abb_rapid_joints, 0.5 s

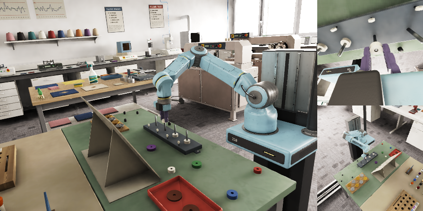R joints -96 -63 -100 113 -92 85 -2, 439 -268 86, 0 0 -100, 0 -100 0, 26. Torso joints 524. Base. Camera 995 616 481, -49 -82 -29, -85 53 -8
MoveAbsJ [-96.5,-62.8,-99.6,112.6,-92.4,85.5,-1.5], vmax, fine, tool0;
g_MoveTo 26.2;
Set_torso [524.0];
Set_base [0.0,0.0,0.0];

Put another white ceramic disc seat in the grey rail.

MoveAbsJ [-97.7,-67.2,-102.9,114.0,-97.2,82.9,2.4], vmax, fine, tool0;
g_MoveTo 16.6;
